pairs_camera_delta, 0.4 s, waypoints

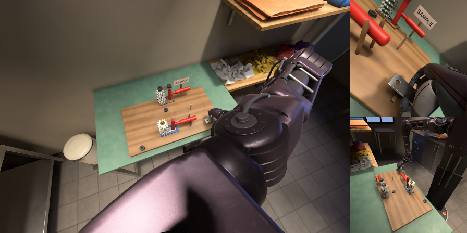R 217 17 746, 1 47 88, -34 -83 45, 14, tips 14 21 91, 14 57 92, 5 37 57, -8 34 51, -18 33 45. Base. Head -39 62. Camera 711, 0 -47 -88

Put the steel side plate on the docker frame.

position x=-62 y=-20 z=-68 rotation rx=-0.5 ry=-5.2 rz=-9.7 grip=-14 thumb thumb_x=+1 thumb_y=+5 thumb_z=-1 index index_x=+1 index_y=-5 index_z=-2 middle middle_x=+0 middle_y=+0 middle_z=-2 ring ring_x=+0 ring_y=+0 ring_z=-2 little little_x=+0 little_y=+1 little_z=-2 | base forward=+0 left=+0 turn_left=+0.0
